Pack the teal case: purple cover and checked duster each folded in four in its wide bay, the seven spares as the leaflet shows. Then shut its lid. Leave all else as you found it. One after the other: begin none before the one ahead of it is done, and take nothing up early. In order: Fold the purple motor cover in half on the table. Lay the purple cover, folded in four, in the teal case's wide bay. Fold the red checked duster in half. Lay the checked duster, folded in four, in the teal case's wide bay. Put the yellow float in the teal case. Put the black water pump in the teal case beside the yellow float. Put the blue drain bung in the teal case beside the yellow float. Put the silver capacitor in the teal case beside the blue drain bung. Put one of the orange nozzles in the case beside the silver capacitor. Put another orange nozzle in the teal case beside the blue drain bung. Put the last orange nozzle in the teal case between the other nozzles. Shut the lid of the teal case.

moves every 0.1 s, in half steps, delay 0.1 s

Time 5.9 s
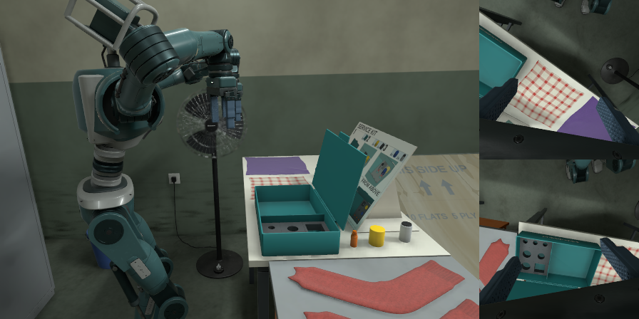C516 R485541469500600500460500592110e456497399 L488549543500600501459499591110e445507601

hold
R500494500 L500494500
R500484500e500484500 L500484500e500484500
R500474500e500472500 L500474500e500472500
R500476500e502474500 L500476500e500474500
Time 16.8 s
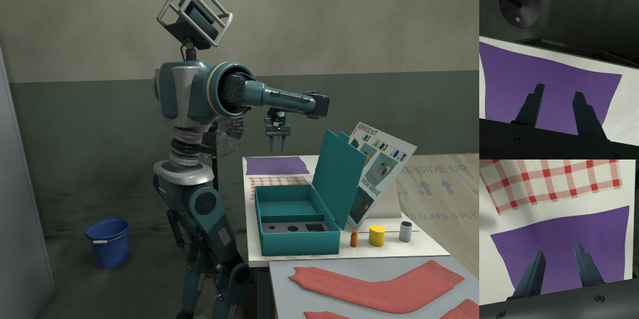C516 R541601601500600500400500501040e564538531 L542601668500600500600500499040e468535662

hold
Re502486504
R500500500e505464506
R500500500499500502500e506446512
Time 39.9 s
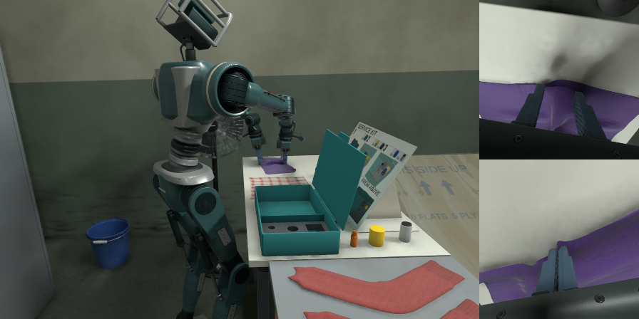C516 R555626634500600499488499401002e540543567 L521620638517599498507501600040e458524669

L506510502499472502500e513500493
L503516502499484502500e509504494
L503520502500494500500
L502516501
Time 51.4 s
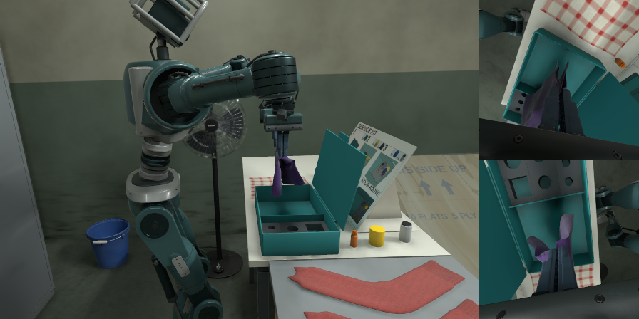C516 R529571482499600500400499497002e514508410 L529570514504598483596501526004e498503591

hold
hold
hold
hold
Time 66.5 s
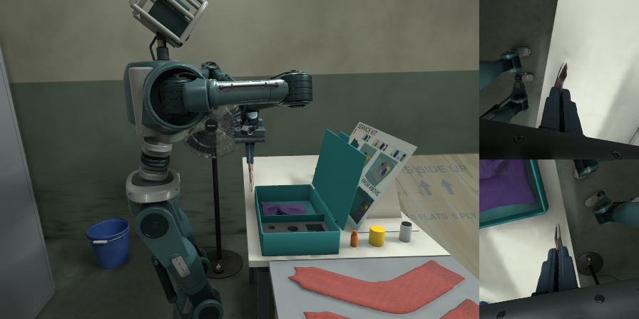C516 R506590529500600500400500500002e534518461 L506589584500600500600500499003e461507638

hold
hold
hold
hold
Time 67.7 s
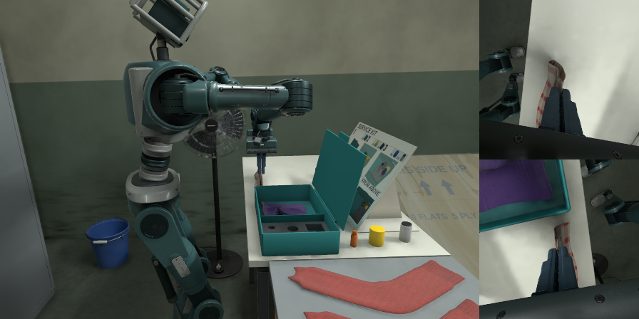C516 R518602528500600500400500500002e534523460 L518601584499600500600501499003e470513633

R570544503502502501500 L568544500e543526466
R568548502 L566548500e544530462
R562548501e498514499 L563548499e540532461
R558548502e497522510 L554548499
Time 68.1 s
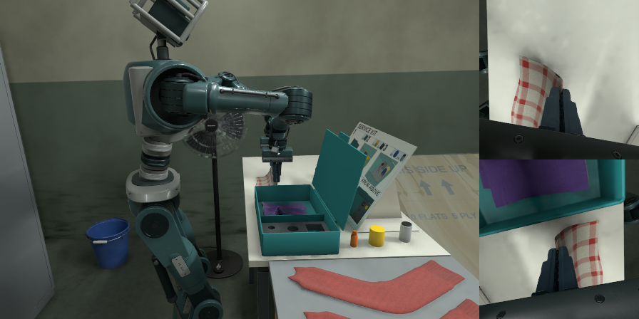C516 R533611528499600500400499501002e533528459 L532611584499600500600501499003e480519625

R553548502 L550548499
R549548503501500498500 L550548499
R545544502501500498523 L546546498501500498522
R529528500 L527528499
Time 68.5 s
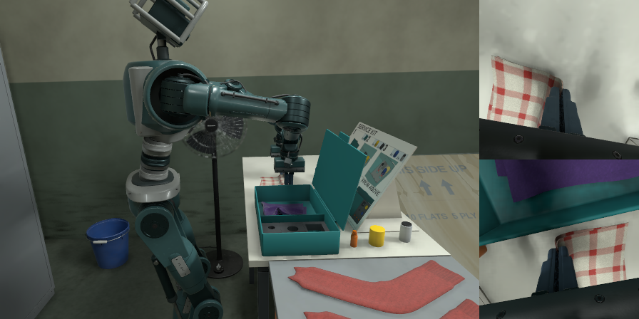C516 R543621528499600500400499500004e533534462 L543621584499600500600501499003e487528617

L508510500
hold
L500500500
hold
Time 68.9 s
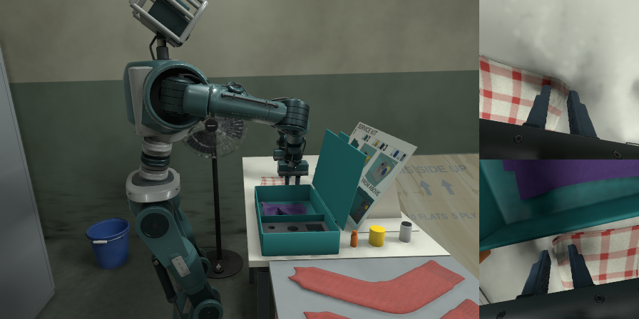C516 R546624528500600500400500500025e532536463 L546623584500600500600500499025e488531614

R502496501 L502496501
R510478501 L511478499
R518460501500498500500 L517460499498498499500
R513452506500492500500 L508452494498492499500
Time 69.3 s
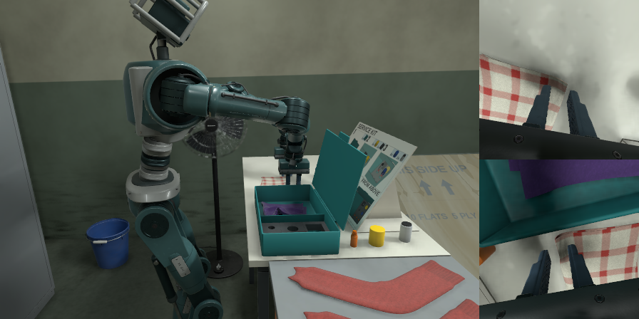C516 R547621528500600500400500500025e532535462 L547620584500600500600500499025e489530614

R501456511500484500500 L493454490498482501503e497466510
R496468515501474498500 L480466484498474501500
R497480520501466498503 L476480481496466499500
R496486522500462500500e500488521 L475488478496464499500
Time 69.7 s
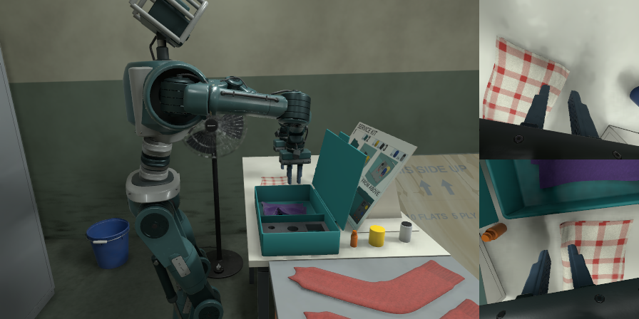C516 R548613531500600500401500486026e533531462 L545612581500600498599500514028e488524616

R496488522500464500500 L475488478496464501500
R496488522501464498500 L475488477496464501500
R496488522501464498500 L475488477496462499503
R495488524498462499500 L475488477496462499500
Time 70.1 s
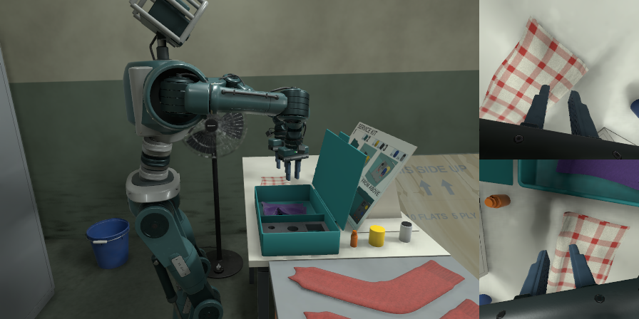C516 R547610536500600500409500460028e533529466 L540609576502600496592500540029e486522619

R496488522498464499504 L475488477496464499500
R494488521500464500500 L475488477496464499500e494484507
R497488520501464498500 L475488478496464499503e494482507
R496488522501464498500 L475486478497464497500e495480505
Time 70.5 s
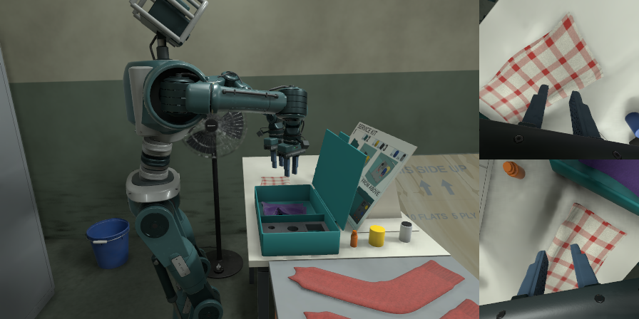C516 R546607540500600500423500436032e533529471 L535607571505600494577500563033e484519621

R495488524500464500500 L475488478497464497500e495486505
R496488522500464500500 L475488478497462497500
R498486522501464498504 L477486477497462497500
R496490522501464498500e496490522 L477488477497464497500
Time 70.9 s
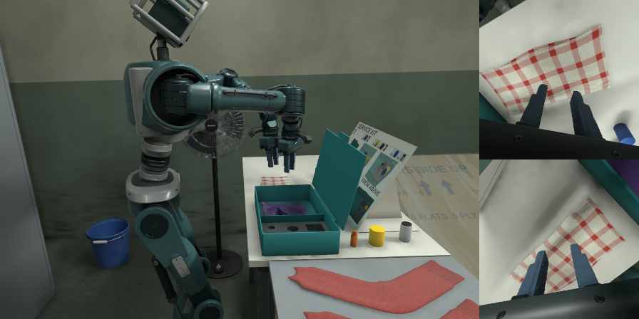C516 R546605545500600500443500418032e532528475 L529604567509599494557500582034e483516622

R496488522500464500503 L477488479499464498504
R496488522500464500500 L475488478499464498500
R494490521500462500500 L475488478499462498500
R496488522501462498500 L477486479499462498500
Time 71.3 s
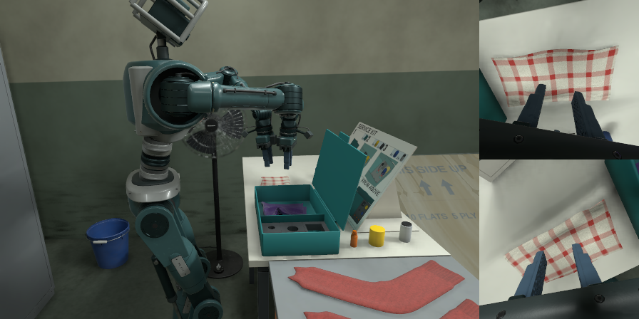C516 R545602550500600500467500406037e531527479 L524601562513599496534500594038e483513622

R495488524501464498503 L475488478499464498500
R495488524501464498500 L475488478499464498500
R497488520500466500500 L478488481499466496503e507490490
R499492512500480500500 L487492488499478498500
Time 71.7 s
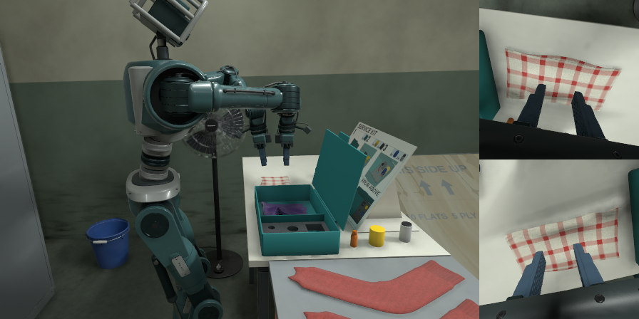C516 R544600555500600500494500400040e530526483 L519599558517599499507500600038e484513621

hold
hold
R500502500500500500500 L499502502500500500500
hold
hold
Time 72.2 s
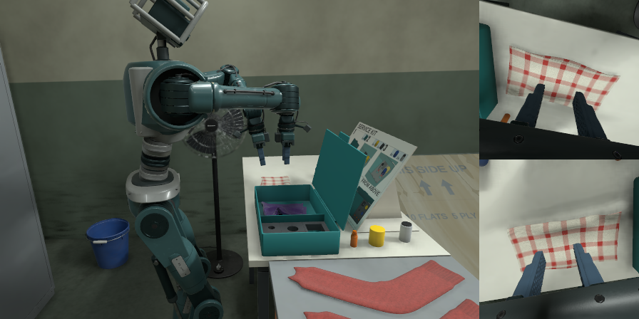C516 R544599556500600500500500400040e529526485 L518598557518598500500500600041e484511620

hold
R503528497500502500500e498508499 L501530504500502500500
R506558493500506500500e496524501 L502558509500504500500
R508572492500508500500e495538505 L503572511500506500500
R508570492500508500500e493540504 L504570509500506500500
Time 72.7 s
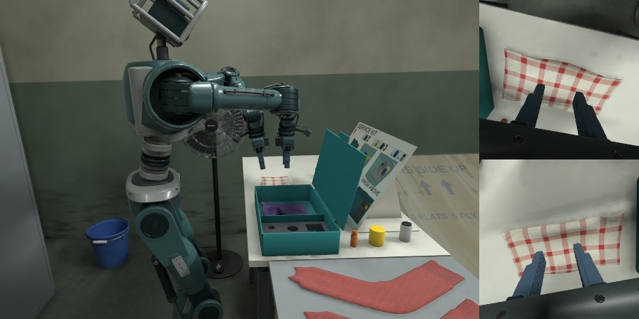C516 R544605555500600500498500400040e529529485 L518604558517598499502500600041e485515619

R506566493500506500500e491536504 L502566509500504500500
R505562495502504501500 L502562507500504500500
R503554497 L501554504
R502542499500502500500 L499544502
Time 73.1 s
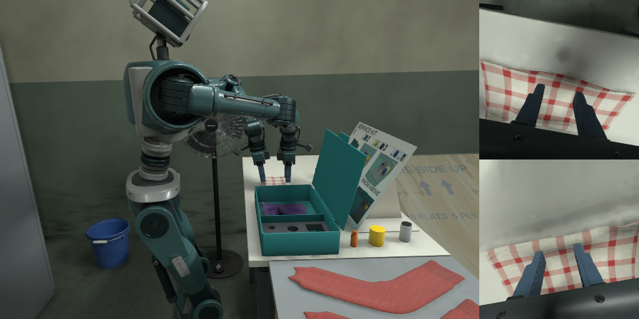C516 R546619553500600500493500400040e527537486 L519618559517599499505500600041e486524618

R500524500 L500524500
hold
hold
L500500500500500500497
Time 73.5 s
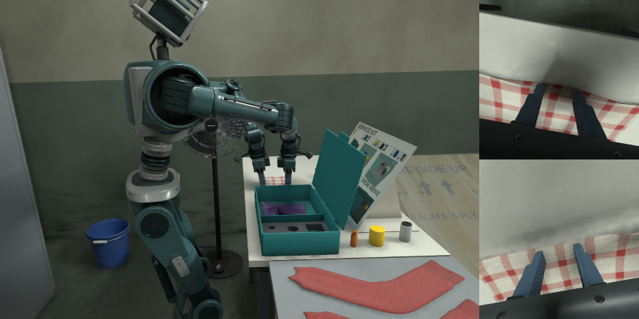C516 R546625553500600500492500400040e526541488 L519624560517598499506500600041e486528617

L500502500500500500509
R500506500 L500506500
R502512501 L502510501
R502514501 L502514501
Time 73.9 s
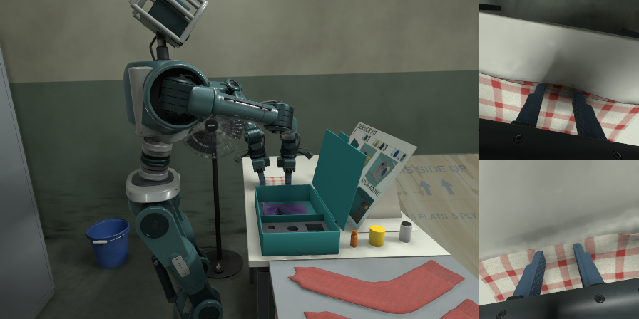C516 R546626553500600500492500400040e526541488 L519624560517598499506500600040e486528617

R502518501
hold
R502516501502500501494 L500514500499500502494
L500516500
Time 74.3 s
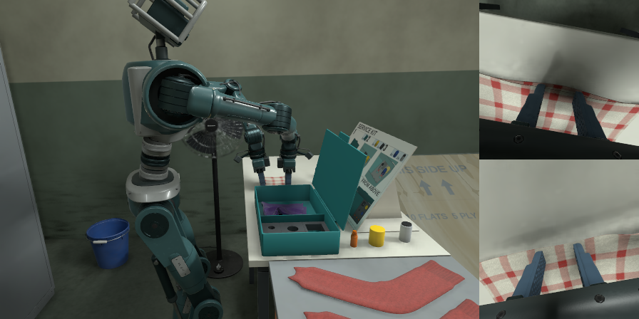C516 R546626553500600499492499400040e525542489 L519624560518598500506499600040e487528617

L499516502498500501494
R501514502502500501494 L499514502
L499514502500500500494
R499516502502500499494
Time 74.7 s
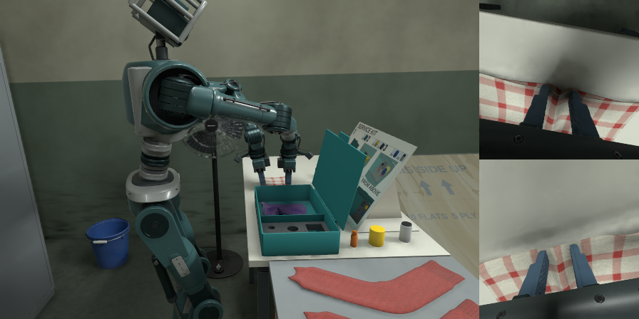C516 R546626553500600499492499400029e525542489 L519624559518598499506500600029e487528617

R500514500 L499514502499500502494
R500516500502500501494
L499516502498500501494
R500516500502498501494
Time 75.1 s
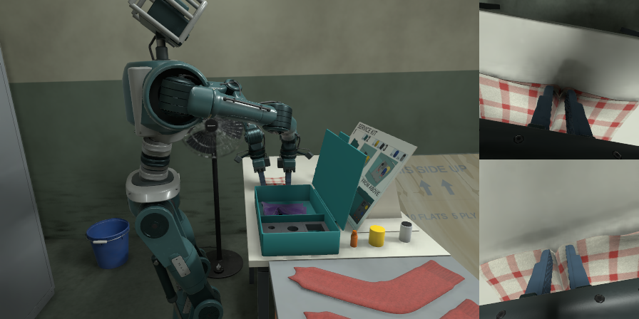C516 R546626553500600500492500400019e525542488 L519624559518598499506499600018e487528617

L497514503499500502496
R500514500502500501495
L498516501499500502497
R500516500500500500497
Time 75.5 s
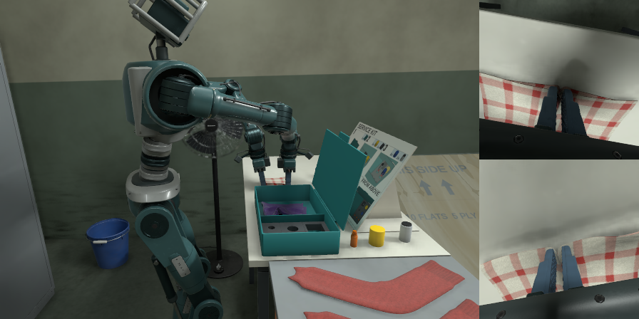C516 R546626553500600500493500400008e525542488 L519624559518598499506500600008e486528617

hold
R501516498499500502497
L498514501499500502497
hold
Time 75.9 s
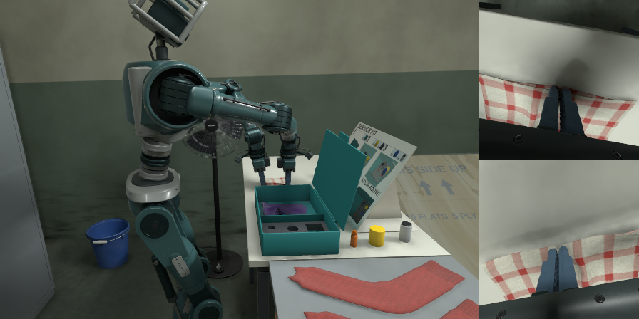C516 R546626554500600500493500400002e525542488 L519624560518598499506500600005e486528617

L498516501
L498516501499500502504
R501518496500500500504
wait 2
R501516496
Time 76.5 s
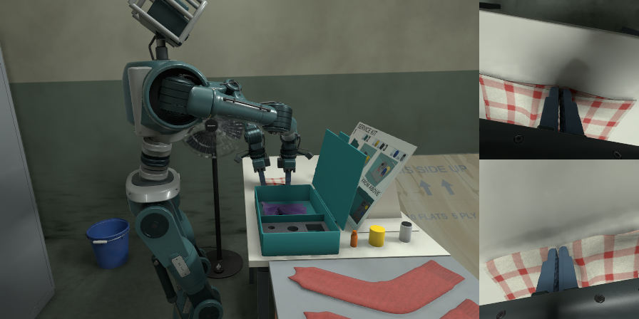C516 R546626554500600501493501400002e525542488 L519624560518598499506500600004e486528617

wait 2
R501500496 L498500501
R499484496 L498482501
R501464498498500499500 L500464500
R498448499 L498450499
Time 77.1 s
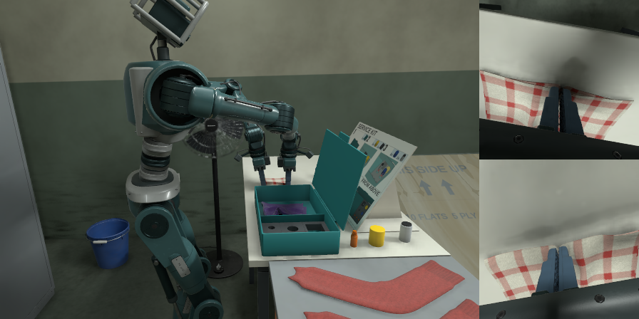C516 R546624553500600501493500400002e526541487 L519622560518598499506500600004e486527618

R499444498 L500444500
R501448498 L502446501e496462507
R500466500 L500466500
R500488500
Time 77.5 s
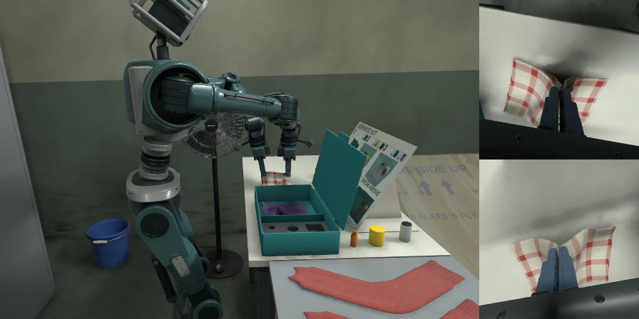C516 R546612553500600500493500400002e528534485 L519611560518598499506500600004e485520620

hold
hold
hold
hold
R501464498 L500464500
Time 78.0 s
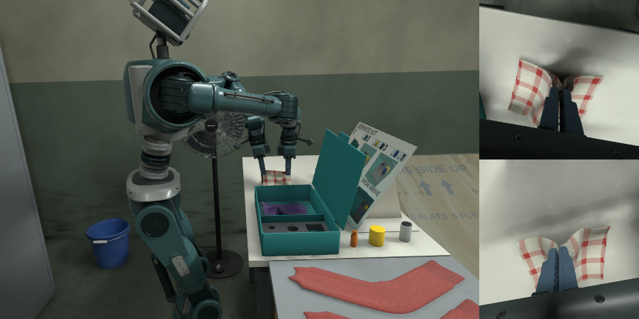C516 R546612553500600500493500400002e528533484 L519610560518598499506500600004e485519620

R499426496 L500426500
R497408487500506500500e515444475 L499408496502506501500
R494412476500514500500 L497412487502514501500e489444501
R493416459502526501500 L498416479502526501500e493446494
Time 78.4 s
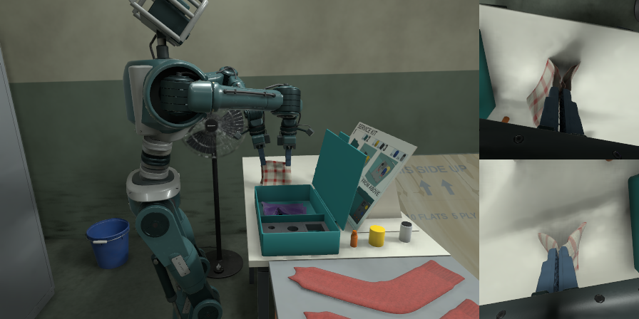C516 R546599552500600500491500400002e530526481 L519598559518598499508500600004e482512622

R488420445502534501500 L497420472502534501500e496454491
R488436439502536501500 L498436468502536499500e498462491
R488454439502536501500 L500452469502538499500
R487470440502536501500 L503470468502538499500
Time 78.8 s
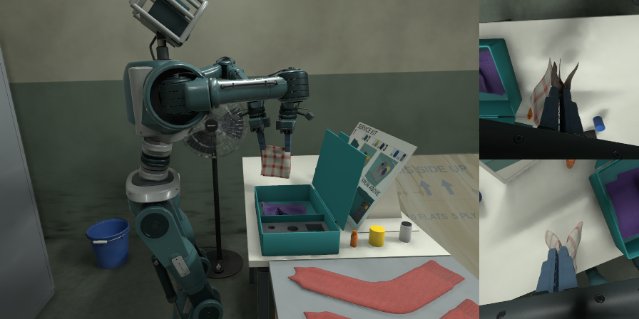C516 R544583542501600502469502405002e533516468 L519581554517598496529498596004e481502621

R489482441502538501500 L505482466502536499500
R490494439500538500500 L508494465502536499500
R490500437500536500500 L508498463501538498500
R489502437502536501500 L509502461501538498500
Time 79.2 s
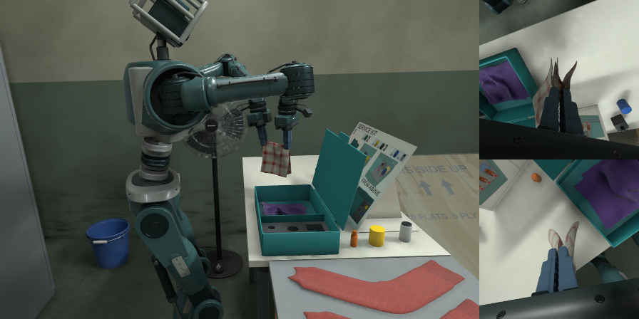C516 R541578529503600503444504417002e533513454 L520577547517598494554496584004e484500617

R488500439502536501500e489492437 L511500460501538498500
R490500439501536498500e486490444 L514500458503536497500
R492500440501538498500e484492439 L516500457501536496500
R492502438502538501500 L515500454501538498500
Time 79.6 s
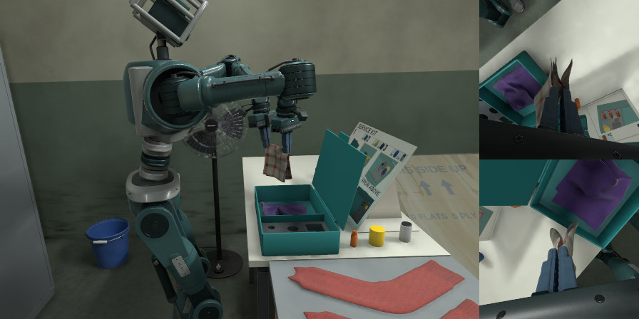C516 R539578516505600504425506435002e531511441 L522577538516598490575494566004e489502611

R492502438502536501500 L517500453501538498500
R492502438501536498500 L520502452501536496500e521504462
R492500438501536498500 L520500450501536496500
R494500438501536498500 L521498448501538496500
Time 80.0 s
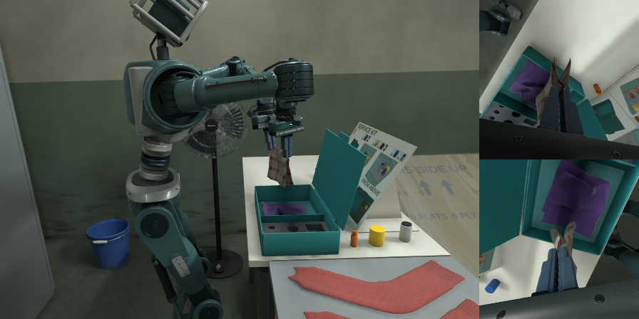C516 R537578503507600503410508458002e526512428 L526577528514598487590493543004e493503603

R494500438501538498500 L523500446501538496500
R496500439501538498500 L525502447501538498500
R502502442501534498500 L527502447501536496500
R515514452500528492500 L536514454501528490500
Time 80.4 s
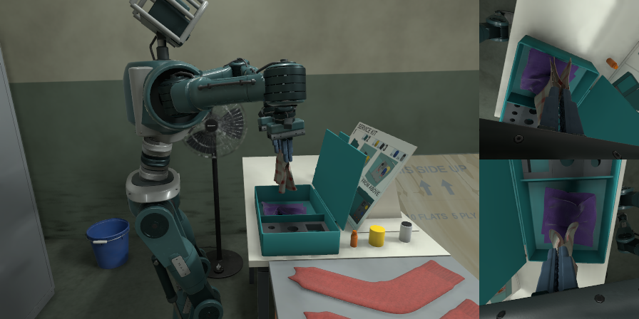C516 R535578489510600502402510484002e519513415 L531577517512598484598491516004e498506594

R532528465500522484500 L549528466501520482500
R552536483501512475500e493510494 L561536482499512473500e509514474
R565538497500504469500e503510503 L570538495499504466500e504506485
R570528503501500465500e507512506 L570530501499500465500
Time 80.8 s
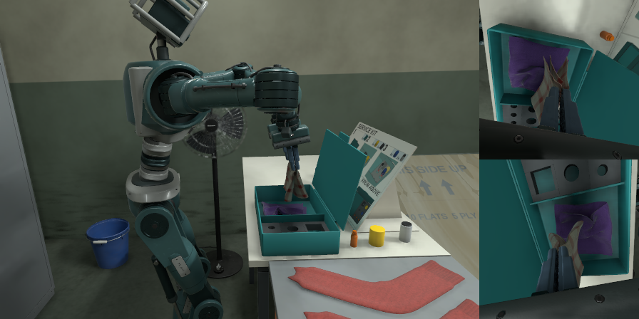C516 R542583481521598500402521500002e515515410 L541582509521596483598479500004e501511585

R567522504501500465500 L566522502499500466500
R553522502501500473500 L550524499499500473500
R537530502501500482500 L535530499499498481500
R520536503501500490500 L519536499499498489500
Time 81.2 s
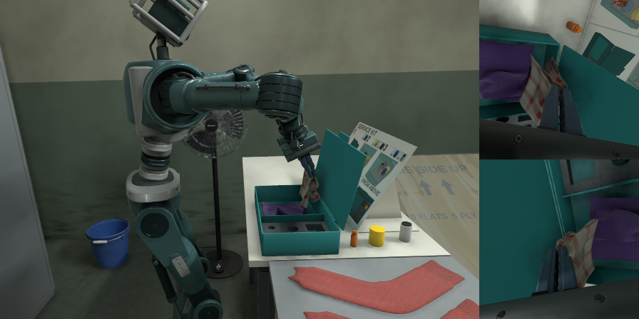C516 R555589481543590500410543500002e517518412 L554588510542589482590457500004e501513583

R504538501 L502538501
R479534500501500504500 L481536501501500504500
R459530499499500510500 L460530501501500511500
R442526498500500515500 L444524501500500515500
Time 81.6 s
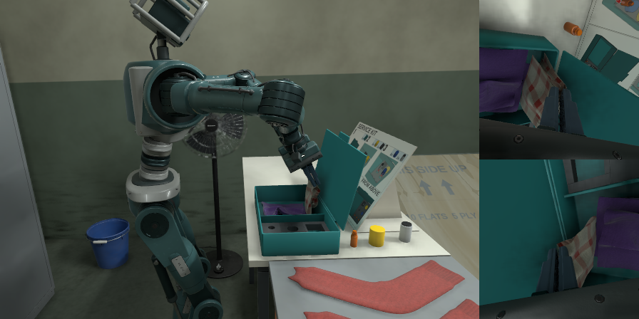C516 R556597482546589500411546500002e518522413 L555595509545587482589454500004e502517582

R434524498500500516500e497504495 L434522500499500518500
R430524499500500523500e499502498 L430524499500500523500
R428530499499500527500e500506500 L429530501501500525500e497506503
R432538500501498527500e499514502 L434536500501502527500
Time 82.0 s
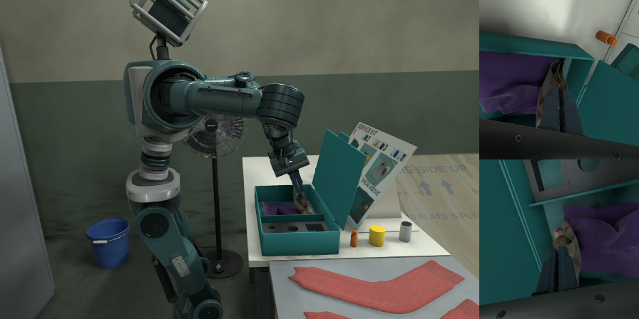C516 R543602482534594500406534500002e518523412 L542601509534592482594466501004e502519584

R436542499501498527500e501516504 L438540499501502527500
R444544499499500527500e504518507 L444546501501500527500
R450546501499500525500e506518510 L450546501499500525500
R452548501499500525500 L454548500499500525500
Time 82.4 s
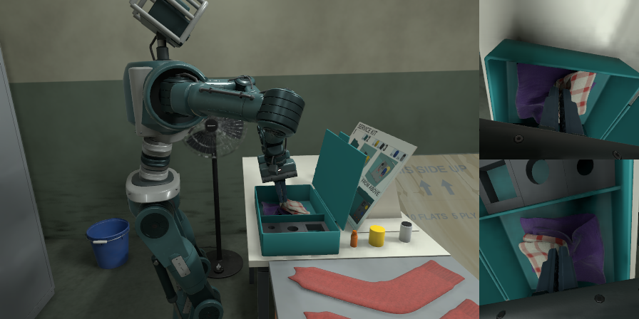C516 R529611482515599500401515500002e518527413 L528609510515597483599485500004e502524584

R456546500500500523520 L458546501500500523518
R473528501500500515500 L473530499500500515500
L490510499
R498500499
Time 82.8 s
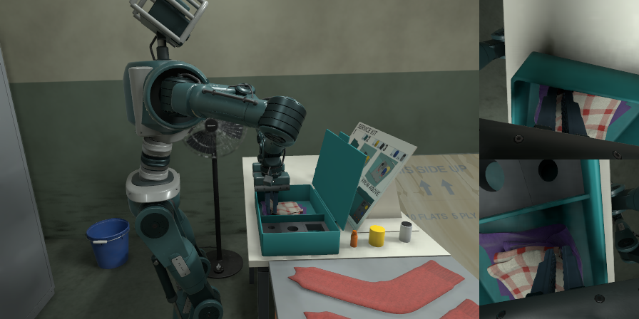C516 R521619482500600500400500500015e519531415 L520618510500598482600500500013e501531584

R500498500 L500496500
R498484499 L499482502
R498466499 L498466501
R499450498 L498450499
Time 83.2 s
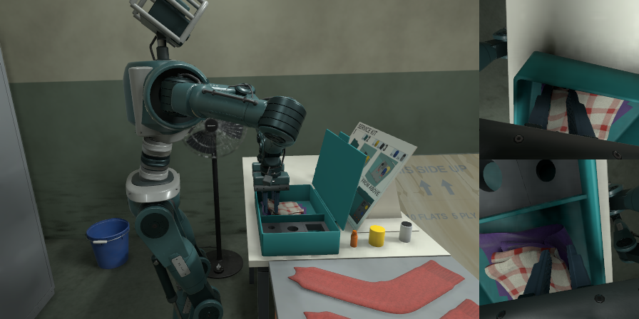C516 R520618482500600500400500500022e519530415 L520616510500598482600500500022e501530584

R499440498 L498440499
R499434498 L500434500e502454509
R500436500e494466490 L500436500
R500460500e497476495 L500460500
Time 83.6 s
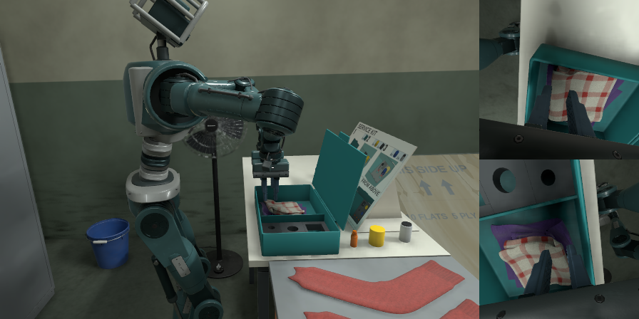C516 R520606482500600500400500500022e517525411 L520604510500598482600500500022e501523586

R500486500 L500486500
hold
hold
L500500500
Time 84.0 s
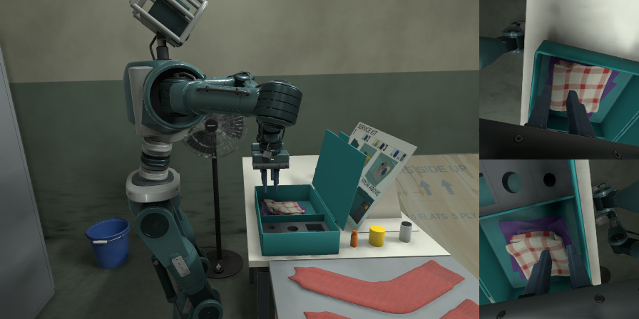C516 R520601482500600500400500500022e516522411 L520599510500598482600500500022e501519587

hold
R509490482502508501512 L494494523502500501507
R529472448504520499500 L480486565504500499500
R540458422507530498521 L469478597506500500514
R544454415509532498500 L464474606506500500500
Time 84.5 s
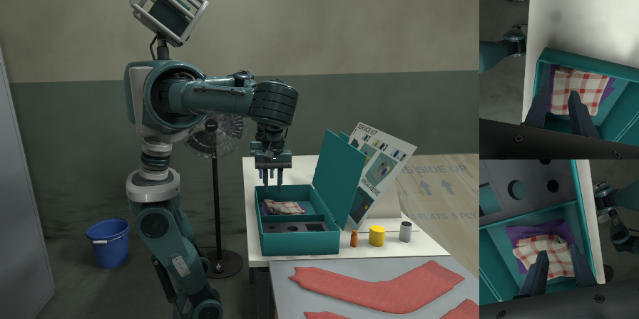C516 R523598477500600502400500507034e511521405 L518598515500599484600500500029e500517592

R544454415509532498516 L464476606506500500507
R547454413507534498500 L466476607506500500500e446466589
R547454413507534496514 L466476607506500502507e439466585
R546454415507532496500 L466476607506500502500
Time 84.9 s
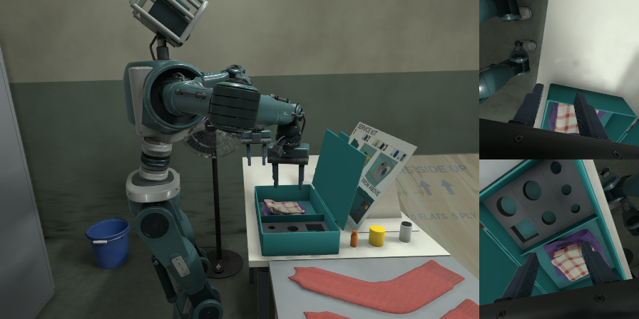C516 R532588458502600508405500531059e492520391 L510592538501599488600499500044e490511612

R546456415507532496500 L466476607508500502500
R547456413507534496500 L466476607508500500500
R547454413507534496500 L466476607508500500500e410484570
R545452413505532495500 L466476607506500500500e402488562
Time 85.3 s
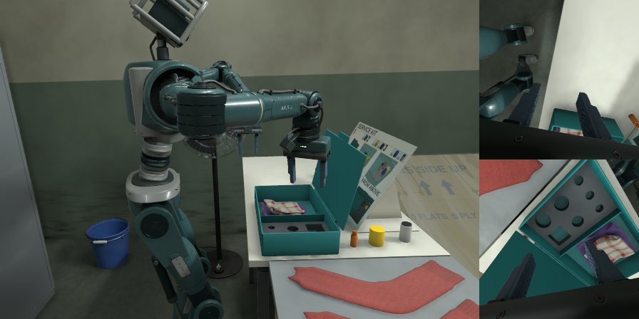C516 R541578440508599513415500553069e479521386 L503587561500600492600500500051e474507629

R547454413505532495500 L466476607506500502500e395494556
R547456413506534493500 L466476607508500502500
R547452411504534493500 L466476607508500500500
R546452411504534493500 L466476607508500500500
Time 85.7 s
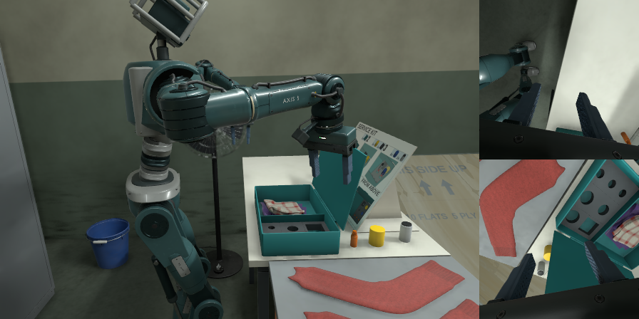C516 R550569421515598516431499572069e474522384 L495582583500600496600500500051e451506642

R535464433504526495500 L473482584
R520484466 L488490542
hold
L502500501
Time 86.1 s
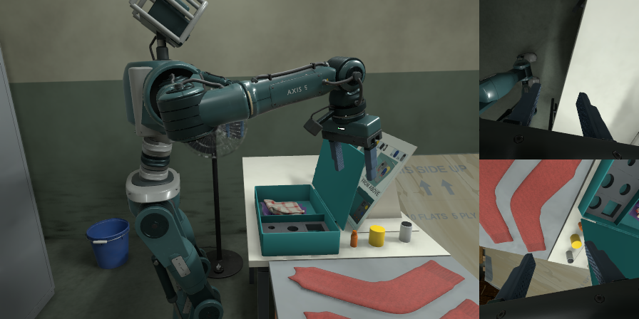C516 R557561407521597515445499583069e474522384 L489578599500600499600500500051e433510647

R499500502
hold
hold
R499500502
